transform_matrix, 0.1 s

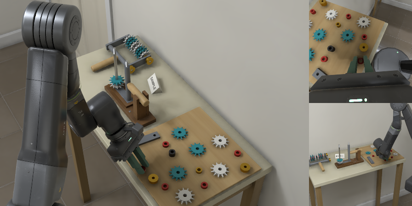R 440 -2 33, 8 -54 -84, -99 -16 0, 19. Camera -207 -527 1102, 58 43 -70, 59 -80 0
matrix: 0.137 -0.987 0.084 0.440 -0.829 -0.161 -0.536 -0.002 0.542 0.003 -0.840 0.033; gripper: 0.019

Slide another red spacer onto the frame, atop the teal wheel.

matrix: 0.136 -0.987 0.084 0.450 -0.829 -0.160 -0.536 0.010 0.543 0.003 -0.840 0.058; gripper: 0.000
